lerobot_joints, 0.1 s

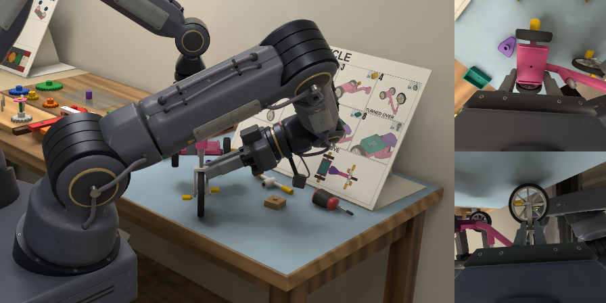R joints 25 55 26 83 6 91 50, 401 -128 95, -64 64 -42, -71 -71 0, 15. L joints -24 46 4 88 -25 58 -2, 482 6 90, 0 -1 -100, -71 -71 0, 55. Torso joints 475. Base. Camera -520 -1000 618, 69 63 -36, 68 -73 3
{"right_j1.pos": 25.2, "right_j2.pos": 54.8, "right_j3.pos": 25.8, "right_j4.pos": 82.8, "right_j5.pos": 6.0, "right_j6.pos": 90.6, "right_j7.pos": 50.3, "right_grip.pos": 13, "left_j1.pos": -23.9, "left_j2.pos": 46.4, "left_j3.pos": 4.4, "left_j4.pos": 87.7, "left_j5.pos": -24.8, "left_j6.pos": 57.5, "left_j7.pos": -2.4, "left_grip.pos": 50, "t1.pos": 475.2, "forward.pos": 0.0, "left.pos": 0.0, "turn_left.pos": 0.0}

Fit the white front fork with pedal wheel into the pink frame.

{"right_j1.pos": 25.2, "right_j2.pos": 54.8, "right_j3.pos": 25.8, "right_j4.pos": 82.8, "right_j5.pos": 6.0, "right_j6.pos": 90.6, "right_j7.pos": 50.4, "right_grip.pos": 6, "left_j1.pos": -23.8, "left_j2.pos": 46.5, "left_j3.pos": 4.4, "left_j4.pos": 87.9, "left_j5.pos": -24.9, "left_j6.pos": 57.2, "left_j7.pos": -2.4, "left_grip.pos": 40, "t1.pos": 475.2, "forward.pos": 0.0, "left.pos": 0.0, "turn_left.pos": 0.0}
